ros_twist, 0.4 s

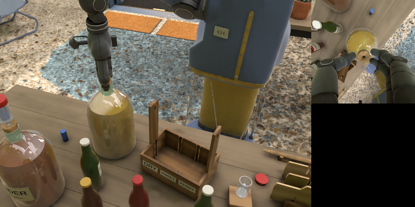R 676 -299 1038, -4 -3 -100, -81 -58 5, 39, tips 0 -32 177, 15 30 178, -15 30 178. Base. Camera 1275 170 1560, -69 -33 -65, -43 90 0

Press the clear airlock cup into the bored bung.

twist: {linear: {x: 0.000, y: 0.049, z: 0.065}, angular: {x: -0.05, y: -0.11, z: 0.12}}
gripper: {position: 0.050}
thumb: {thumb_x: 0.000, thumb_y: -0.013, thumb_z: 0.000}
index: {index_x: 0.000, index_y: 0.012, index_z: 0.000}
middle: {middle_x: 0.000, middle_y: 0.014, middle_z: 0.000}
cmd_vel: {linear: {x: 0.000, y: 0.000}, angular: {z: 0.000}}
